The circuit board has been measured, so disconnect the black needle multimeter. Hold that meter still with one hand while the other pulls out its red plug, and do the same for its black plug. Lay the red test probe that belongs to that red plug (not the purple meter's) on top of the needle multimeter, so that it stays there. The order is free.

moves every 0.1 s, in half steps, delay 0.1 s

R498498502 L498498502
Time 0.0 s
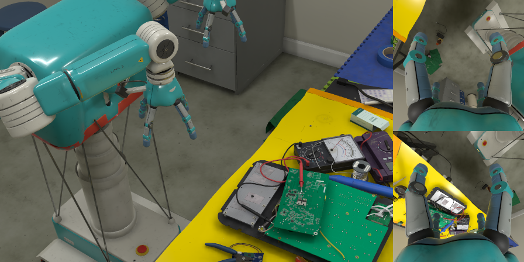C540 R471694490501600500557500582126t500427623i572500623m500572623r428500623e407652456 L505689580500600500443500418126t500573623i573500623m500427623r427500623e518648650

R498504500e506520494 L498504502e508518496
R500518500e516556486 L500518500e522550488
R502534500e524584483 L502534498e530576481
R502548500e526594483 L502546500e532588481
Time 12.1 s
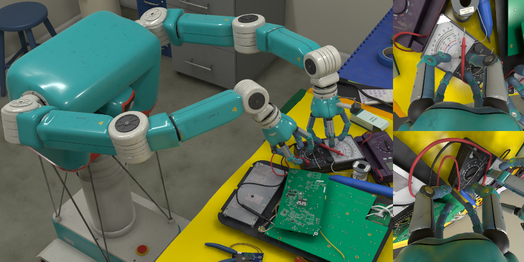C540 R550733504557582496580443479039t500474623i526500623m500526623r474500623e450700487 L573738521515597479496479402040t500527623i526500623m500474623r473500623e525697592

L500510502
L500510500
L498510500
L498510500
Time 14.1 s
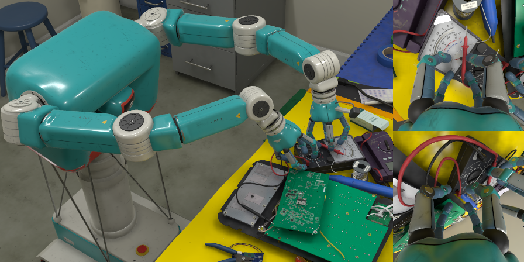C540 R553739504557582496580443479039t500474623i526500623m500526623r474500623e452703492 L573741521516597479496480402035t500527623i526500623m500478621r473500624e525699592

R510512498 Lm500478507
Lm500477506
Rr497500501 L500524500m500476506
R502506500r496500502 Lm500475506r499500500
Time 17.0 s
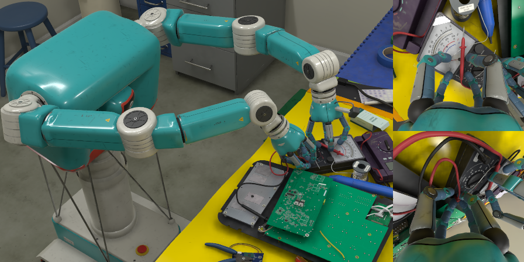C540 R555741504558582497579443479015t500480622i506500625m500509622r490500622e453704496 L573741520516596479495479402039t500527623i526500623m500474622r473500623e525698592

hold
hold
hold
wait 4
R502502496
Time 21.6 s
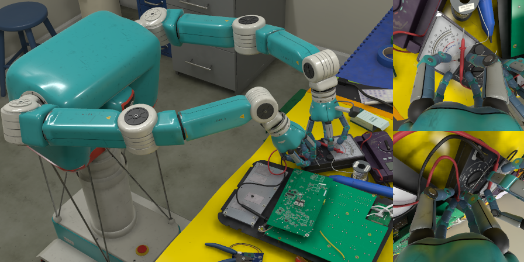C540 R555740504556583497581444479014t500481622i507500625m500508622r491500621e454703497 L572740521516597479495480402041t500527623i526500623m500473623r473500623e525698592

hold
hold
hold
hold
hold
Lm500476504
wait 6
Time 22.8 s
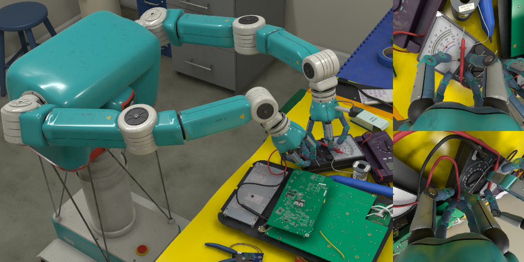C540 R555740504556583497581444479014t500481622i506500625m500508622r491500621e454703497 L572740521516597479495480402040t500527623i526500623m500473623r473500623e525698592

Lm500476505
hold
hold
L502522502
hold
Lm500475504
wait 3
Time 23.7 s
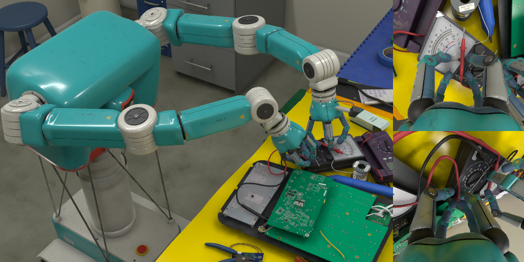C540 R555740504556583497581444479014t500481622i506500625m500508622r491500621e454703497 L572740521516597479496480402040t500527623i526500623m500474623r473500623e525698592

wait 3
Lm500474503
hold
hold
R502496500
R502498496
R502502496 L502520504
R502504494 L502514504
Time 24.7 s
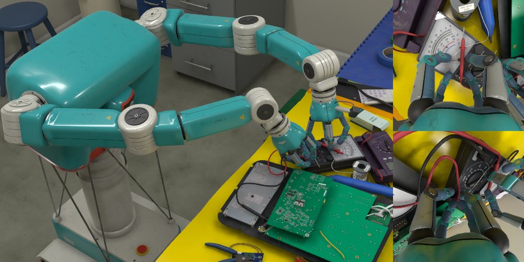C540 R555740504556583497581445479014t500481622i506500625m500508622r491500622e454703497 L572740520516597479495479402040t500527623i526500623m500474623r473500623e525698592

L504508502
R500498496 L506500498498498498500
L512498490496498494500m500476503
L518502482496498490500m500481502
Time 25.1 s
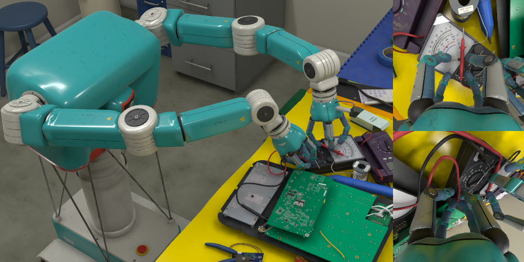C540 R555741504556583498581445479014t500481622i506500625m500508622r491500622e454704497 L573740520516596479496479402046t500527623i526500623m500468625r473500623e524698591

L521508476496498488500m500487501
L521512474494500488500m500495501
L514514480494500492500m500502501
Lm500508501
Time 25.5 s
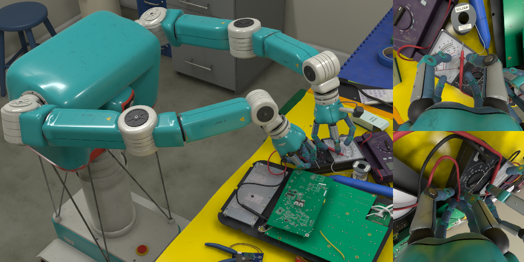C540 R555741504556583497581444479014t500481622i506500625m500508622r491500622e454704497 L576738516524594477495478403061t500527623i526500623m500453626r473500623e521697585

Lm500512500
Lm500516500
Lm500518499
L502514496m500516498
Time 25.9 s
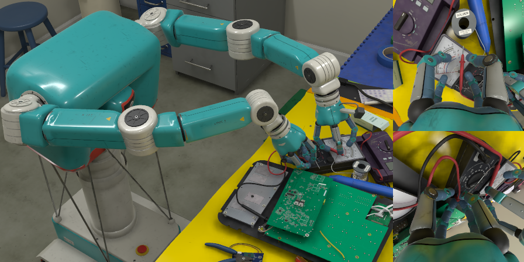C540 R555741504556583497581445479014t500481622i506500625m500508622r491500622e454704497 L577739515526594477495477403054t500527623i526500623m500460625r473500623e520697584

L502514496m500512498
L500514498m500508498
L500514498
L500516500m500501500
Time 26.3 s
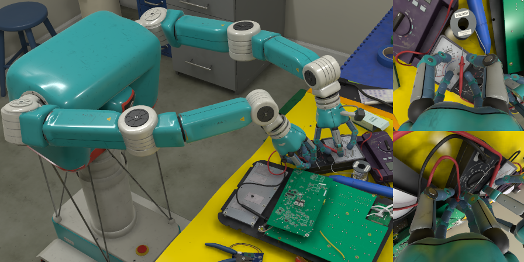C540 R555741504556583498581445479014t500481622i506500625m500508622r491500622e454704497 L577740514525594476495476403036t500527623i526500623m500478623r475500622e521698585

L500518500m500498501r498500502
L502520500m500496501r496500503
L502522500m500494502r495500504
Lm500493502r494500504
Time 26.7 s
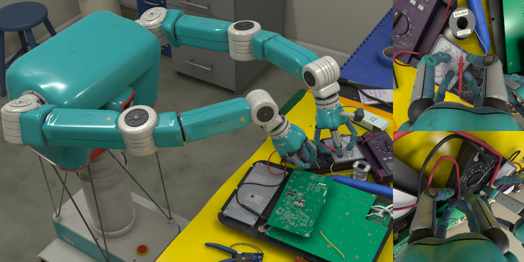C540 R555741504556583497580444479014t500481622i506500625m500508622r491500622e454704497 L577741514525593475494475403033t500527623i526500623m500480621r478500621e521699586

L504524502m500491503r492500505
Lm500490503r491500505
L504526502m500488504r490500505
Lm500487504r488500506
Lm500486504r487500506
Lm500484505r486500506
Lm500483505r484500506
Lm500482505r483500506
Lm500481505r482500506
Lm500480505r481500506
Lm500479505r480500506
Lm500478505r479500506
Lm500477505r478500506
Lm500477505r477500505
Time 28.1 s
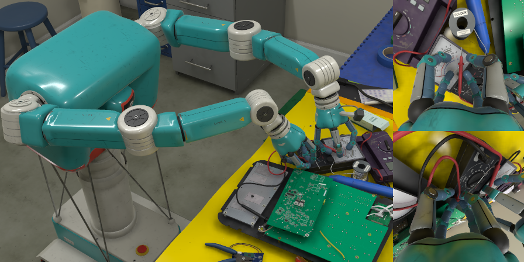C540 R555741504557582497580444479014t500481622i506500625m500509622r491500622e454704497 L577741514525593474494475403036t500527623i526500623m500477622r478500622e522699586

L502528500m500476505r476500505
Lr476500505
Lm500475504r475500505
Lm500475504r474500504
Lm500474504r474500504
L502528502r473500504
hold
Lm500475504r473500503
hold
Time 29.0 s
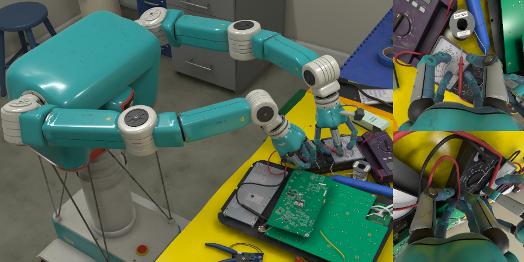C540 R555741504556583497580444479014t500481622i506500625m500508622r491500622e454704497 L577740514526593474494475403040t500527623i526500623m500474623r475500623e521699586

hold
L502528502m500476503r478500503
Lr492500501
Lr493500501
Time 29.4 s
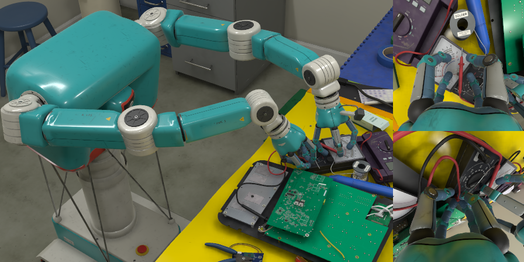C540 R555741504556583497580444479014t500481622i506500625m500509622r491500622e454704497 L577740514526593475494475403040t500527623i526500623m500473623r466500625e521699585

Lr495500501
Lm500475504r496500501
Lr497500500
Lr499500500
Lr501500500
Lr502500500
Lr503500499
Lr505500499
R502496498 Lr506500499
R504492498 Lm500474504r505500499
R504490498
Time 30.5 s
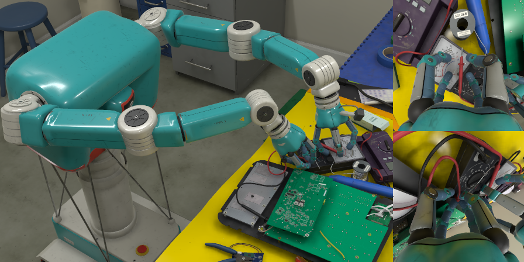C540 R555741504556583497581444479014t500481622i506500625m500508622r491500622e454704497 L577740514526593475494476403040t500527623i526500623m500474623r470500624e521699585

R504486498
R502478498
R498468500
R494460500
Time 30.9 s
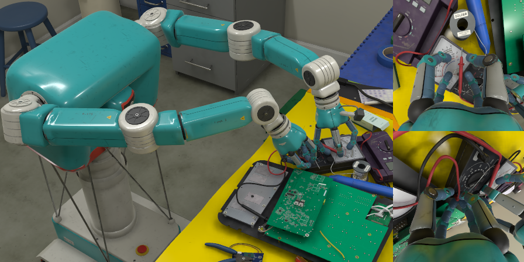C540 R555740504556583497581445479014t500480622i506500625m500508622r491500622e454703498 L577740514526593475494476403040t500527623i526500623m500473623r473500623e521698585

R488470502m500482488
R492486500
R498494500 L500528500
hold
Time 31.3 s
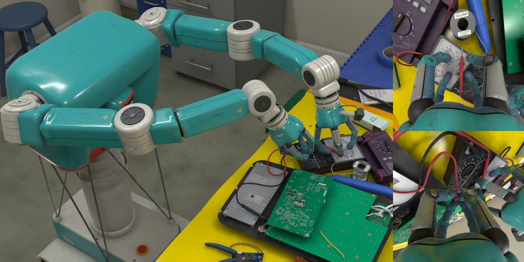C540 R553734504557582497580444479008t500485621i504500623m500506621r494500620e453700494 L577740514526593475494476403041t500527623i526500623m500472623r473500623e521698585

hold
R500500500
Lm500476504
R500500502498496502500
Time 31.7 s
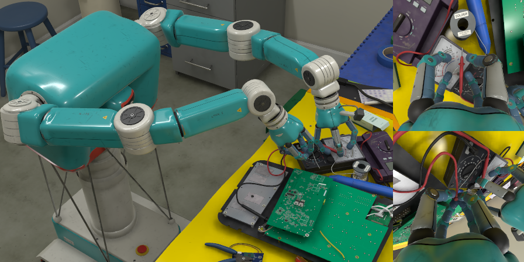C540 R553734504557582497580444479008t500485621i504500623m500506621r494500620e453700494 L577740514527593476494476403041t500527623i526500623m500473623r473500623e521698585

R500500508496490502500
R498500514492482502500
R494500518488472504500
R492500522488468506500
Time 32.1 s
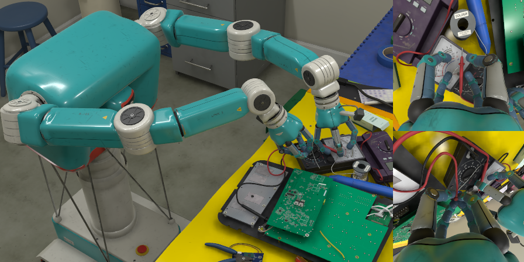C540 R553734505556583498582444487008t500485621i504500623m500506621r494500620e453700494 L577740514527593476494476403041t500527623i526500623m500473623r473500623e521698585

R491498524488466506500 Lm500477504
R491498524486466506500
R492500520486466506500
R490500518486466506500
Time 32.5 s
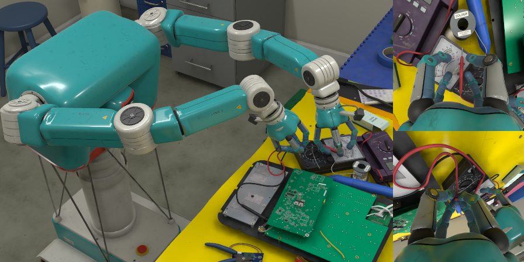C540 R551734510553585503584447513008t500485621i504500623m500506621r494500620e453700495 L577740514527593476494476403041t500527623i526500623m500473623r473500623e521698585

R486502516486468506500
R482502514486468506500
R478504512486468506500 Lm500478505
R476504509486466506500e490496478
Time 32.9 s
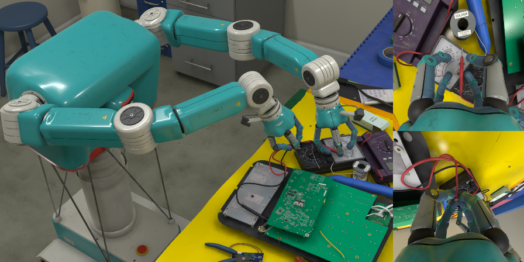C540 R547734514548587506579453539008t500485621i504500623m500506621r494500620e453700494 L577740514527593476494476403041t500527623i526500623m500473623r473500623e521698585

R476508505486466506500
R480512504486466506500
R484522504488468508500
R488528502488468506500
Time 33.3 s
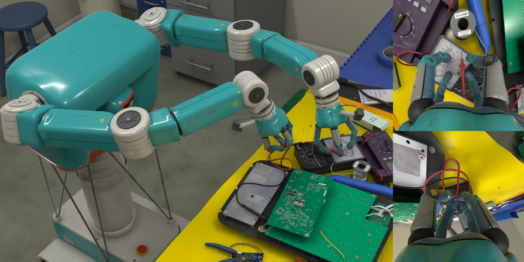C540 R542736516543590508568462563008t500485621i504500623m500506621r494500620e451700490 L577740514527593476494476403041t500527623i526500623m500473623r473500623e521698585

R494536502486466506500 Lm500477504
R500538500486468506500
R502538500488472506500
R502532500490478504500
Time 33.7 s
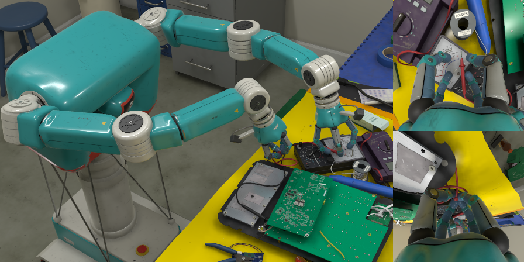C540 R540743516537593509552472581008t500485621i504500623m500506621r494500620e452703491 L577740514527593476494476403040t500527623i526500623m500473623r473500623e521698585

R502522500494484502500
R502514500496490502500
hold
hold
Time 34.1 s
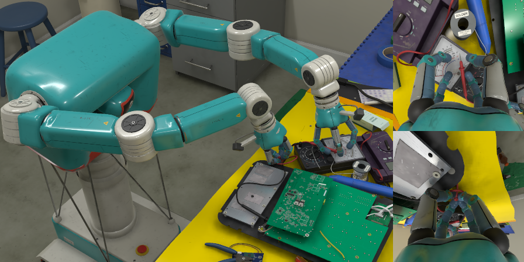C540 R540747516534594508541478588007t500485620i504500623m500506621r494500620e453705493 L577740514527593476494476403040t500527623i526500623m500473623r473500623e521699585

Rr516500489
R504506498t500506497i484500488m500487491r511500493
R504502498t500498501i503500497m500503499r496500500 Lm500477503
R504498498t500490503i519500500m500517502r483500503
R502480498500498498500t500489503i522500500m500519502r480500503
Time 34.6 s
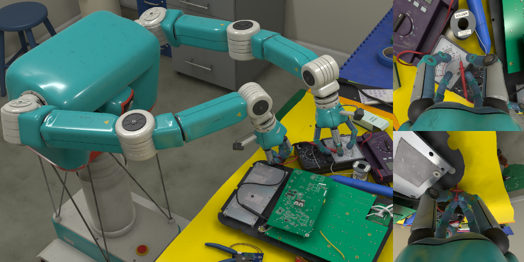C540 R540747516534594507541478589009t500485620i505500623m500507621r493500620e453704494 L577740514527593476494476403040t500527623i526500623m500473623r473500623e521699585

R502458498498496496500t500487503i524500501r480500503
R506440500498492494500t500490502i520500500r490500501
R510434506496488492500t500497500i507500500r497500500
R510454508490482488500t500501500i499500501
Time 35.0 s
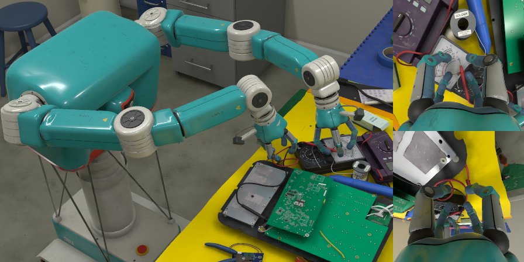C540 R540739516536593508537478590038t500472624i527500623m500524623r473500623e452701493 L577740514527593476494476403041t500527623i526500623m500473622r473500623e521699585

R510480506486476484500i496500501
R510496506486474484500t500502500e492498478 Lm500477505
R512500506486474484500
R514500510486472484500
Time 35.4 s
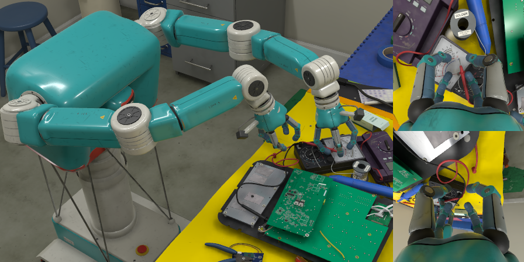C540 R542733518544589506520483597039t500473623i527500623m500526623r473500623e452698491 L577740514527593476494476403041t500527623i526500623m500473622r473500623e521699585

R514502508486472484500
R514502508486472482500
R514502508486474482500
R512502508488478486500
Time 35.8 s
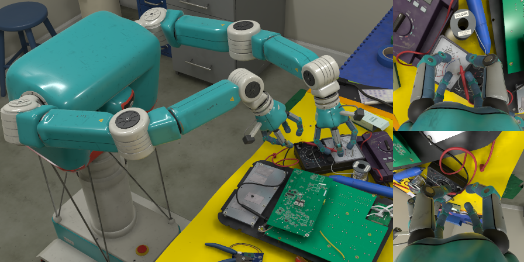C540 R545733520554584507498493600038t500474623i527500623m500526623r473500623e451699488 L577740514527593476494476403041t500527623i526500623m500473623r473500623e521699585

R510502506490484490500 Lm500478505
hold
hold
R502500500500498500500
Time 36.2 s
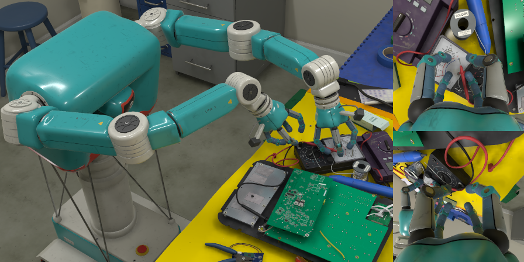C540 R547733521560580508486500599038t500474623i527500623m500526623r473500623e450701487 L577740514527593476494476403041t500527623i526500623m500473623r473500623e521699585

hold
hold
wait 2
R504502498
Lm500477504
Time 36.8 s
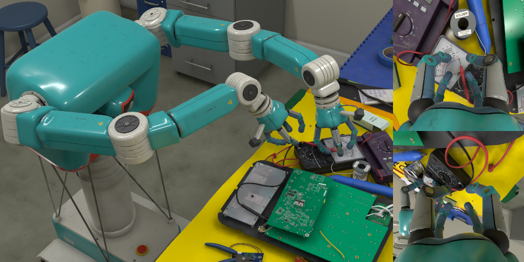C540 R547733521560580509485501599038t500474623i527500623m500526623r473500623e450701487 L577740514527593476494476403040t500527623i526500623m500473623r473500623e521699585

R504502500
hold
hold
hold
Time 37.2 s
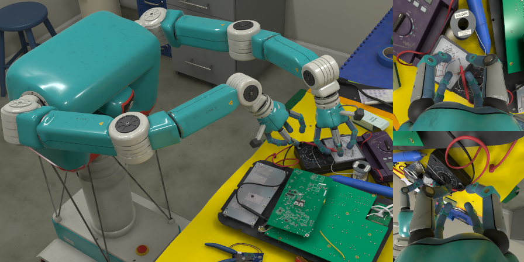C540 R548734521560580509485500599038t500474623i527500623m500526623r473500623e450701487 L577740514527593476494476403040t500527623i526500623m500473623r473500623e521699585

R516518502
R528534507
R528538507
R522526502
R516520500
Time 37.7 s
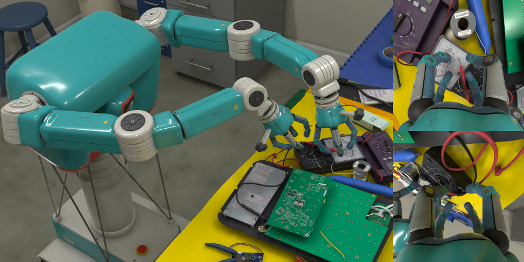C540 R552739522560580509485500599038t500474623i526500623m500526623r473500623e452704493 L577740514527593476494476403040t500527623i526500623m500473623r473500623e521699585

R510514502
R506508502
hold
hold
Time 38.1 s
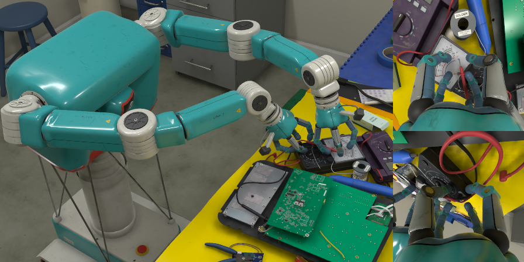C540 R553741522560580509485501599038t500474623i526500623m500526623r473500623e453705495 L577740514527593476494476403040t500527623i526500623m500473623r473500623e521699585

Rt500506499i501500500m500496500r505500500
Rt500506500
hold
Rt500505500i501500501m500496500r505500500
Rt500505500i501500501m500496500r505500500
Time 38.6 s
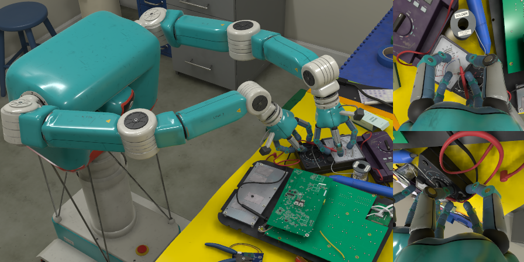C540 R554741522560580508485501599031t500478623i527500622m500522623r477500623e453705496 L577740514527593476494476403040t500527623i526500623m500473623r473500623e521699585

Rt500506499m500496500r505500500
Rt500506499m500496500r505500500
Rt500506499m500495500r505500500
Rt500505500m500495500r505500500
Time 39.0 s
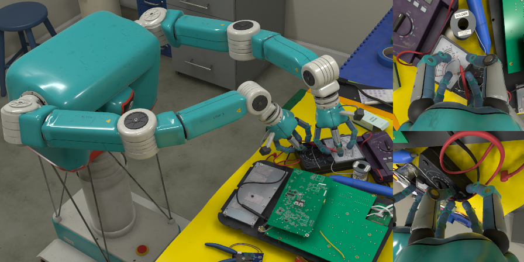C540 R554742522560580508485501599022t500483623i528500623m500519623r482500623e453705496 L577740514527593476494476403040t500527623i526500623m500473623r473500623e521699585

Rt500504500m500495500r505500500
Rt500505500m500495500r506500500 Lm500477503
Rt500506500m500494500r506500500
Rm500499500r506500500
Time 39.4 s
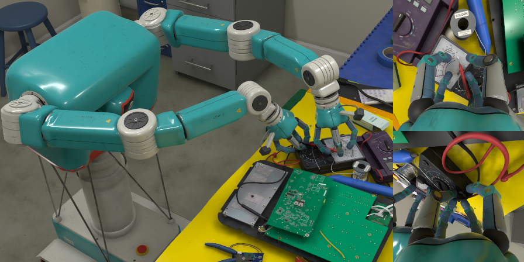C540 R554741522560580508485501599014t500487624i528500623m500515624r488500624e453705496 L577740514527593476494476403041t500527623i526500623m500473623r473500623e521699585

Rt500506499r506500499 Lm500477504
Rt500507499r506500500
Rt500507499r505500501
Rt500505497i494500498m500492496r506500496 Lr501500500
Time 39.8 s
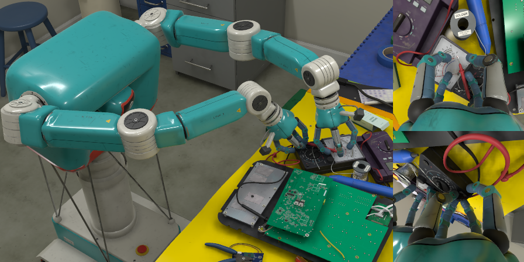C540 R554741522560579508485501599010t500491624i528500623m500515624r492500624e453705495 L577740514527593476494476403041t500527623i526500623m500473622r473500623e521699585

Rt500512493i484500495m500482492r516500490
Rt500517489i475500490m500475486r524500483
Rt500519488i474500489m500475485r525500482
hold
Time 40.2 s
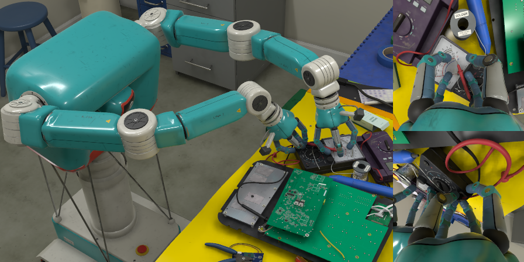C540 R554741522560580508485501599004t500493624i527500623m500510623r494500624e453705495 L577740514527593476494476403041t500527623i526500623m500473622r473500623e521699585

hold
Lr502500499
Lm500478505
hold
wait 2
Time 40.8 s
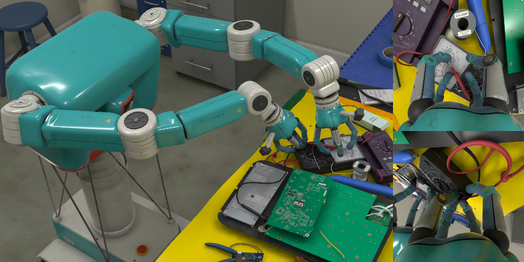C540 R554741522560580508485501599003t500494624i527500623m500510623r494500624e453705496 L577740514527593476494476403041t500527623i526500623m500473623r473500623e521699585

hold
R502502504 Lm500478505
R502500504
R504498504
R504494504
R502486504
R502478504 Lr503500499
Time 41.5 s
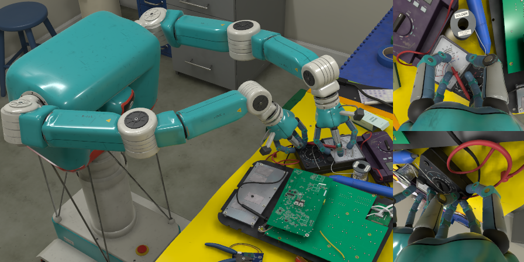C540 R554741522559580508485501599003t500494624i527500623m500510623r494500624e454705496 L577740514527593476494476403041t500527623i526500623m500473623r473500623e521699585

R502468504
R504462502 L500528500
R508470502 Lm500479504r503500500
R502488500t500512493i497500499m500483490r519500488 Lr500500501
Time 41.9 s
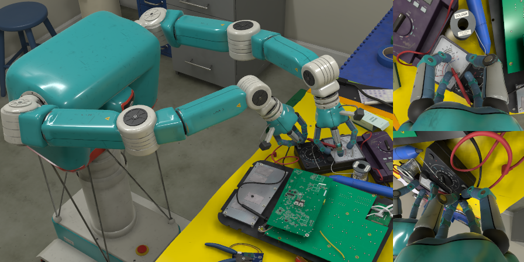C540 R554736522560580509485501599001t500495623i513500618m500510623r494500624e453702496 L577740514527593476494476403041t500527623i526500623m500473623r474500623e521699585

hold
R502498498 Lm500478504r498500500
hold
R502500500i496500498 Lr498500500
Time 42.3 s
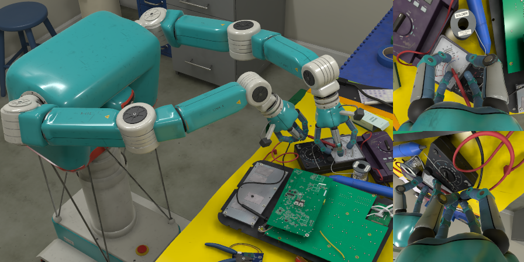C540 R554735522560580509485501599002t500495623i514500619m500510623r494500624e453702497 L577740514527593476494476403040t500527623i526500623m500473623r475500623e521699585

hold
hold
hold
L500520500498498504500
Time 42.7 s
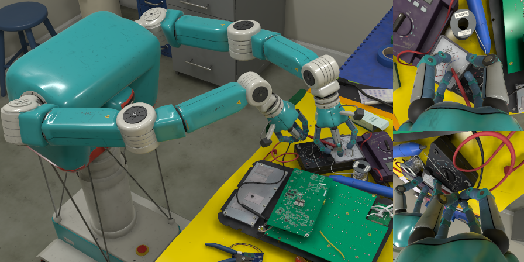C540 R554735522560580509485501599002t500495623i514500619m500510623r494500624e454702497 L577740514527593476494476403040t500527623i526500623m500473623r474500623e521699585

L500514500498494506500
L496508504498486508500m500478503
L494502508498478510500
L494500510498474512500
